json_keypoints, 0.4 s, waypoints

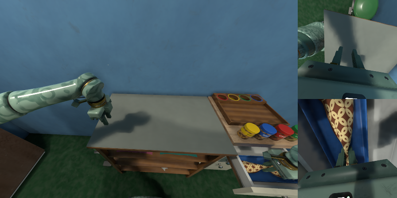R 328 -606 21, 1 0 -100, 100 1 1, 9. L 450 227 233, -1 -1 -100, 100 -3 -1, 30. Base. Camera 175 4 653, 72 4 -70, 5 -100 0
{"right": {"points": [327.1, -605.8, 141.1, 314.1, -606.2, 21.0, 342.7, -605.9, 21.3]}, "left": {"points": [450.8, 227.6, 352.6, 474.8, 226.0, 232.4, 425.3, 227.5, 232.7]}, "base": [0.0, 0.0, 0.000]}

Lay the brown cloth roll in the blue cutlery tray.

{"right": {"points": [327.6, -605.9, 134.5, 316.5, -606.3, 14.4, 341.3, -606.0, 14.6]}, "left": {"points": [451.0, 228.3, 352.4, 475.0, 226.7, 232.2, 425.5, 228.2, 232.5]}, "base": [0.2, 0.3, 0.000]}
